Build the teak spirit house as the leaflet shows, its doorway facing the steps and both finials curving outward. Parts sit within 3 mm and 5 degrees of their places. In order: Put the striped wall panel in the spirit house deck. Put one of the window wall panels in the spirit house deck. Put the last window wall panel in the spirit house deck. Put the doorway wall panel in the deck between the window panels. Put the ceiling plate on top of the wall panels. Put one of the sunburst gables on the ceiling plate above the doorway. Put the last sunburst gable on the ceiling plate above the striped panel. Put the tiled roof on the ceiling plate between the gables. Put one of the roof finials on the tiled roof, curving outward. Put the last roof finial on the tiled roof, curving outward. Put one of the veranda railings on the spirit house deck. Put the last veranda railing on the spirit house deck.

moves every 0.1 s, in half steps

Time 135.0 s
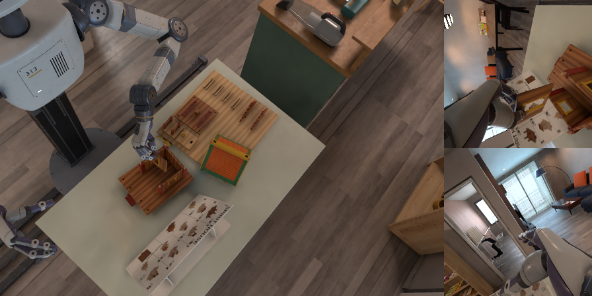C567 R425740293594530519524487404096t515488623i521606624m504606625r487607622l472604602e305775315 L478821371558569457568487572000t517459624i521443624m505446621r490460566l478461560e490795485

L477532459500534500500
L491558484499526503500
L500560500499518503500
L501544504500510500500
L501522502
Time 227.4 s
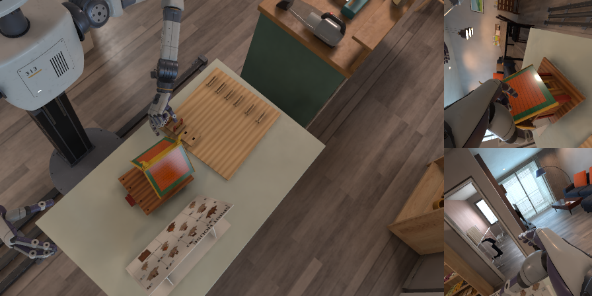C567 R425740293594530519524487404096t515488623i521606624m504606625r487607622l472604602e305775315 L487836409544575451572504570050t515498624i515409626m507456574r490460566l478461560e486762521

L502582560521490519500
L514580558521490521500
L526580557521490521500
L534580554521490519500
L540576552518490517500
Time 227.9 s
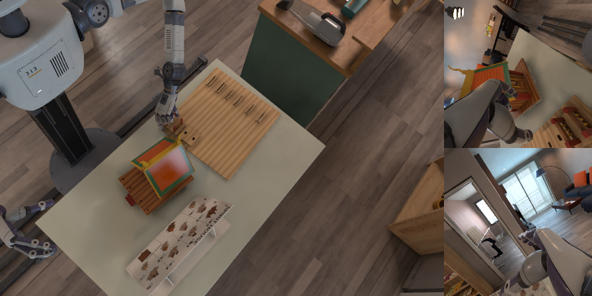C567 R425740293594530519524487404096t515488623i521606624m504606625r487607622l472604602e305775315 L491858425533590470564502577050t515498624i515409626m507456574r490460566l479461560e486765520

L538570547516490518500
L532560536512492513500
L519548521509496508500
L511532509506498505500
L505516503
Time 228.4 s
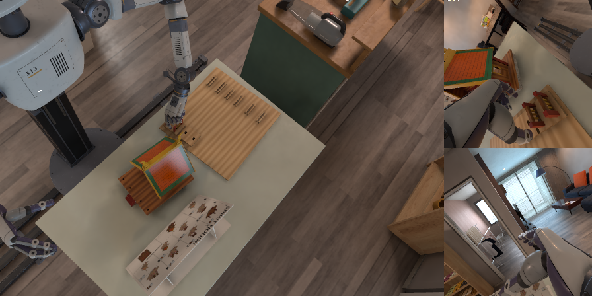C567 R425740293594530519524487404096t515488623i521606624m504606625r487607622l472604602e305775315 L498873433524595481560501580050t515498624i515409626m507456574r490460566l479461560e485772518

hold
hold
L502514499
L503528497
L505534494e502524485
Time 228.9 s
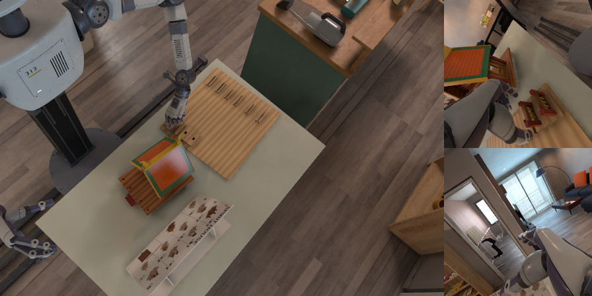C567 R425740293594530519524487404096t515488623i521606624m504606625r487607622l472604602e305775315 L498876433524595482560500580050t515498624i515409626m507456574r490460566l479461560e484775516

L506528494499500498500
L506518498
hold
hold
L498500501
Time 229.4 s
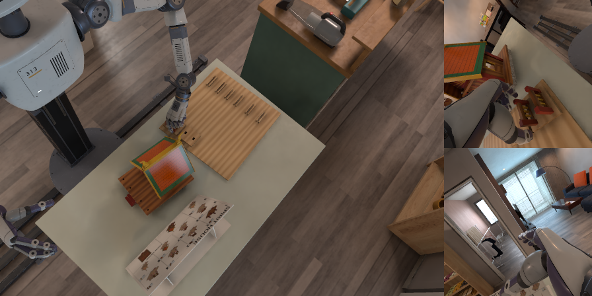C567 R425740293594530519524487404096t515488623i521606624m504606625r487607622l472604602e305775315 L499880432525595481560500580050t515498624i515409626m507456574r490460566l479461560e485778515

Lt500494500i500504500
hold
Lt500494500i500504500
Lt500495500i500504500
Lt500495500i500504500
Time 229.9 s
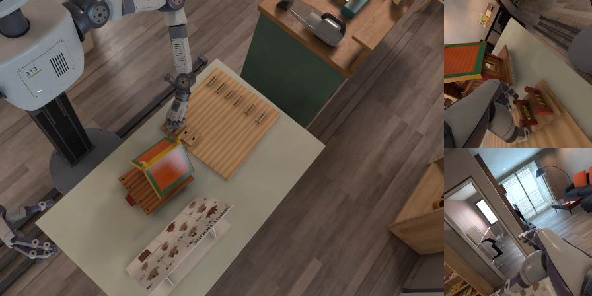C567 R425740293594530519524487404096t515488623i521606624m504606625r487607622l472604602e305775315 L499880432525595481560500580041t515491624i515413626m507456574r490460566l479461560e485778515

Lt500495500i500504500
Lt500501500i500504500
Li500504500
Lt500499500i500501500
Lt500492500i500506500m500500499r500500499l500500499
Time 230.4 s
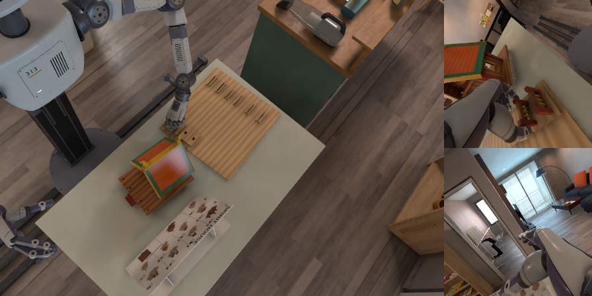C567 R425740293594530519524487404096t515488623i521606624m504606625r487607622l472604602e305775315 L499880432525595481560500580038t515490624i515419626m507456574r490460566l479461560e485778515

Lt501484499i501512499m500500497r500500497l501500497
Lt501482498i501517498
Lt501484498m500500497r500500497l501499497
Lt501482498i502519497m500500497r500500497l501500498
Lm500500497l500500498
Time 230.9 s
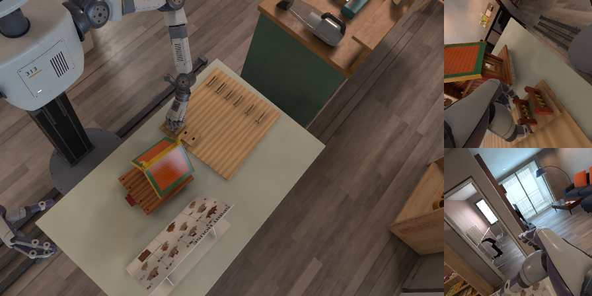C567 R425740293594530519524487404096t515488623i521606624m504606625r487607622l472604602e305775315 L499880432525595481560500580034t515487624i515419626m507456570r491460562l479460556e485778515

Lm500500497r500500497l500500498
Li501518497m500500497l500500498
L500496500m500500497r500499497l500499498
L500484500
L500466500m500500497r499499498l500499498
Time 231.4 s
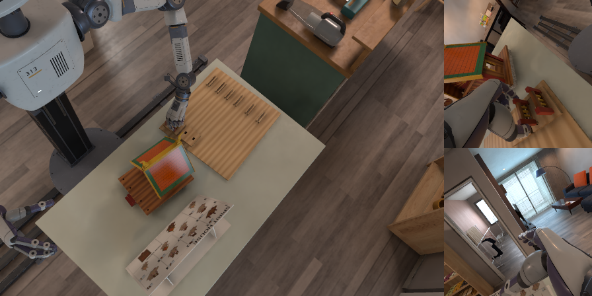C567 R425740293594530519524487404096t515488623i521606624m504606625r487607622l472604602e305775315 L499879432525595481560500580034t515487625i515420625m507456565r491459558l479460553e485777515

L500440500500496500500
L500418500500490500500
L499402498500484500500m500499499r500498499l500499499
L494398495500480500500
L483412486501480502500
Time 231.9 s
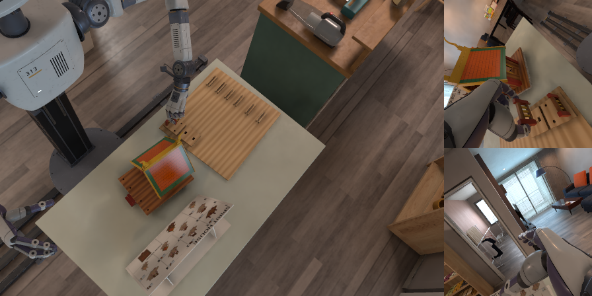C567 R425740293594530519524487404096t515488623i521606624m504606625r487607622l472604602e305775315 L499857432528595484551499586035t515487625i515420625m507456563r490458556l478458551e486760521

L467436477501480502500
L457450470501480502500
L448466462498480501500
L443482459498482501500
L437490455500482500500
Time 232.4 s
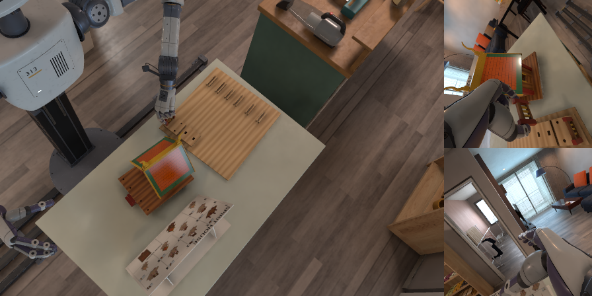C567 R425740293594530519524487404096t515488623i521606624m504606625r487607622l472604602e305775315 L487846424529595489536500593035t515487625i515420625m507455562r490457556l478458551e485759522

L429496447500482500500
L417500436500480500500
L411500432500478500500
L411500432500476500500
L413500429500476500500
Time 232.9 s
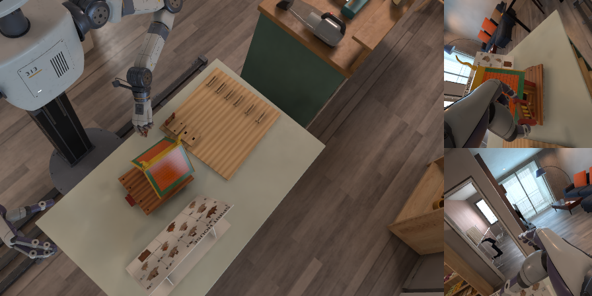C567 R425740293594530519524487404096t515488623i521606624m504606625r487607622l472604602e305775315 L466845408530595495518500598035t515487625i515420625m507455562r490457556l478458551e481786512

L416500426500478500500
L426502418500476500500
L438504410500474500500
L452502400500474500500
L468500393499474498500t500481497e443566367
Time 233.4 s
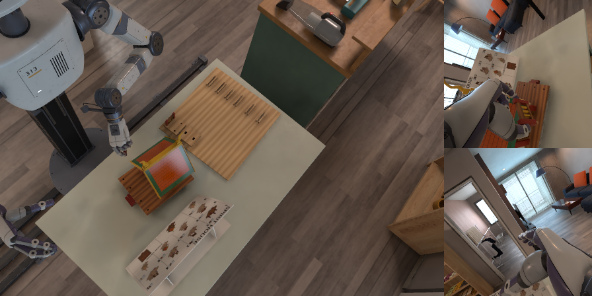C567 R425740293594530519524487404096t515488623i521606624m504606625r487607622l472604602e305775315 L448846386530595501495500600035t515487625i515420625m507455562r490457556l478458551e464817484

L488502388501476497500
L502502388500476500500
L518502390500478500500
L527500393500478500500
L533500393498478501500
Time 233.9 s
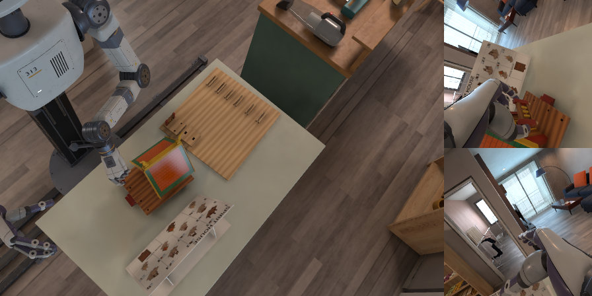C567 R425740293594530519524487404096t515488623i521606624m504606625r487607622l472604602e305775315 L450846358530595509473499596035t514487624i515420625m507455562r490457556l478458551e454823452

L533502393498478501500
L533502393498480501500e493470397
L534506395497480499500e518454398
L541520410499474498500e536442407
L547540437500470500500e538444429
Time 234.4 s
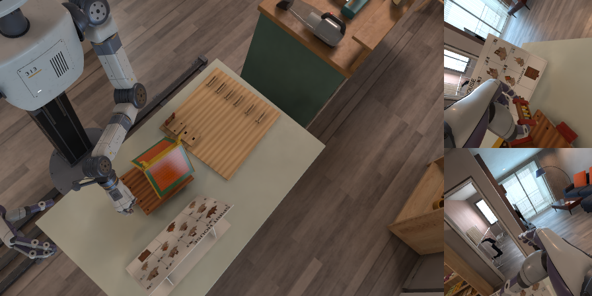C567 R425740293594530519524487404096t515488623i521606624m504606625r487607622l472604602e305775315 L458848331528595515454499589035t514487624i515420625m507455562r490457556l478458551e455814425

L551560488498472501500e545464475
L545574536498474501500e538494520
L538576559498478501500e521514541
L526568555498484501500
L515552535500490500500
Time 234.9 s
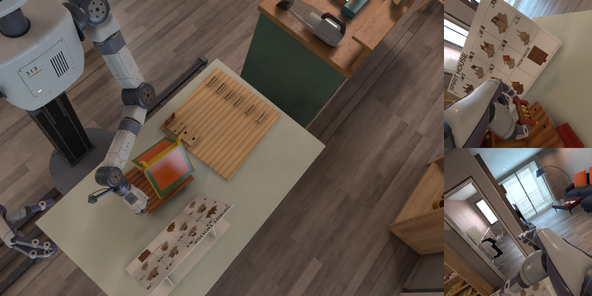C567 R425740293594530519524486404096t515488623i521606624m504606625r487607622l472604602e305775315 L469865337524595520436500577035t514487624i515420625m507455562r490457556l478458551e462812427

L507538517
L504518505500498500500
hold
hold
hold
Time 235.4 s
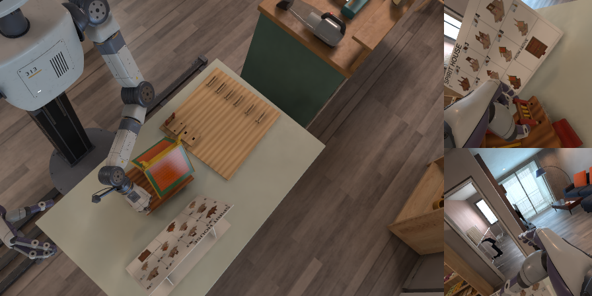C567 R425740293594530519524487404096t515488623i521606624m504606625r487607622l472604602e305775315 L470870339523595521434500575035t514487624i515420625m507455562r490457556l478458551e461813429

L500500500
hold
L498502501497500499500
L498502501497498497500
L499504503496498495500
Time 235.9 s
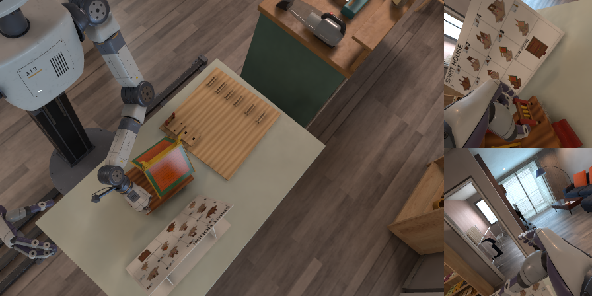C567 R425740293594530519524487404096t515488623i521606624m504606625r487607622l472604602e305775315 L469871339524595519433502575035t514487624i515420625m507455562r490457556l478458551e460813429

L499504503496498495500
L499508503
L500510500497500499500
L500512500
L500512500
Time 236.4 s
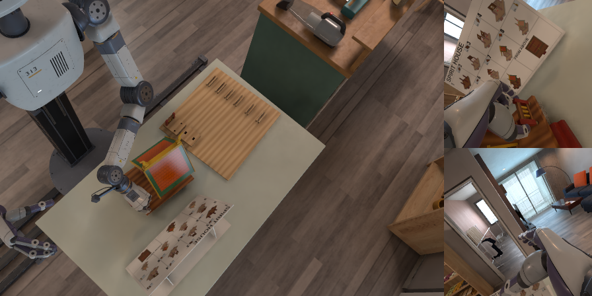C567 R425740293594530519524487404096t515488623i521606624m504606625r487607622l472604602e305775315 L469873340526595517433505574035t514487624i515420625m507455562r490457556l478458551e460814430

L498512501
L498512501
L500508500
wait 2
L500500500t501487499i501512499
Lt500496500i500504500
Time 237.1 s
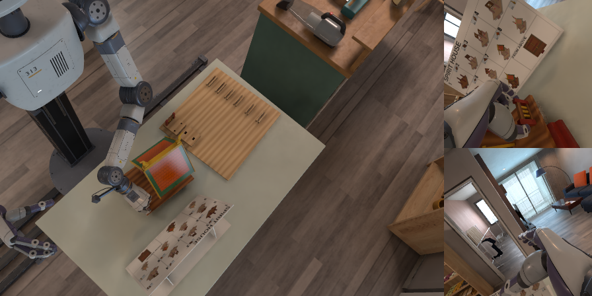C567 R425740293594530519524487404096t515488623i521606624m504606625r487607622l472604602e305775315 L469875340526595517433505574035t514488624i515420625m507455562r490457556l478458551e459814430

Lt500501500i500499500
Lt500503500i500497500
Lt500505500i500495500m500500501
Lt500511500i500489500m500501505r500503503l500501501
Lt501508500i500492500m500502507r500502506l501502505
Lt501504500m500502507r500501505l500502504
